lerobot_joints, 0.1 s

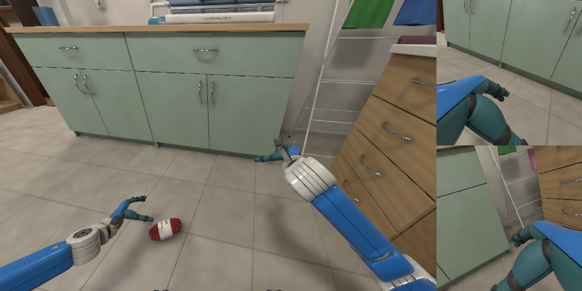R joints 27 40 -18 138 5 -96 117, 567 -182 488, 71 46 -54, 55 -84 1, 96, tips 15 -12 123, 21 106 124, 4 106 125. L joints -1 73 -35 115 -14 -22 148, 519 296 240, 46 -67 -59, -83 -56 -1, 96, tips 15 12 123, 21 -106 124, 4 -106 125. Torso joints 10. Base. Head 0 34. Camera 140 1 818, 82 0 -57, 0 -100 0
{"right_j1.pos": 26.7, "right_j2.pos": 39.7, "right_j3.pos": -18.4, "right_j4.pos": 137.7, "right_j5.pos": 5.2, "right_j6.pos": -95.7, "right_j7.pos": 116.6, "right_grip.pos": 100, "right_thumb_x.pos": 15.1, "right_thumb_y.pos": -12.0, "right_thumb_z.pos": 123.1, "right_index_x.pos": 21.2, "right_index_y.pos": 105.7, "right_index_z.pos": 124.2, "right_middle_x.pos": 4.1, "right_middle_y.pos": 106.4, "right_middle_z.pos": 125.3, "left_j1.pos": -0.9, "left_j2.pos": 73.5, "left_j3.pos": -34.8, "left_j4.pos": 115.1, "left_j5.pos": -14.1, "left_j6.pos": -22.2, "left_j7.pos": 147.9, "left_grip.pos": 100, "left_thumb_x.pos": 15.2, "left_thumb_y.pos": 12.0, "left_thumb_z.pos": 123.1, "left_index_x.pos": 21.2, "left_index_y.pos": -105.7, "left_index_z.pos": 124.2, "left_middle_x.pos": 4.1, "left_middle_y.pos": -106.2, "left_middle_z.pos": 125.3, "t1.pos": 9.6, "forward.pos": 0.0, "left.pos": 0.0, "turn_left.pos": 0.0, "pan.pos": -0.1, "tilt.pos": 34.5}

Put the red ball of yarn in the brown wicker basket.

{"right_j1.pos": 26.6, "right_j2.pos": 39.7, "right_j3.pos": -18.5, "right_j4.pos": 137.7, "right_j5.pos": 5.1, "right_j6.pos": -95.6, "right_j7.pos": 116.6, "right_grip.pos": 100, "right_thumb_x.pos": 15.0, "right_thumb_y.pos": -12.0, "right_thumb_z.pos": 123.1, "right_index_x.pos": 21.2, "right_index_y.pos": 105.6, "right_index_z.pos": 124.3, "right_middle_x.pos": 4.0, "right_middle_y.pos": 106.3, "right_middle_z.pos": 125.3, "left_j1.pos": -4.2, "left_j2.pos": 67.7, "left_j3.pos": -32.7, "left_j4.pos": 104.0, "left_j5.pos": -20.2, "left_j6.pos": -9.2, "left_j7.pos": 145.8, "left_grip.pos": 100, "left_thumb_x.pos": 15.2, "left_thumb_y.pos": 11.9, "left_thumb_z.pos": 123.1, "left_index_x.pos": 21.2, "left_index_y.pos": -105.6, "left_index_z.pos": 124.3, "left_middle_x.pos": 4.1, "left_middle_y.pos": -106.1, "left_middle_z.pos": 125.3, "t1.pos": 9.8, "forward.pos": 0.0, "left.pos": -0.1, "turn_left.pos": 0.0, "pan.pos": -0.1, "tilt.pos": 34.5}
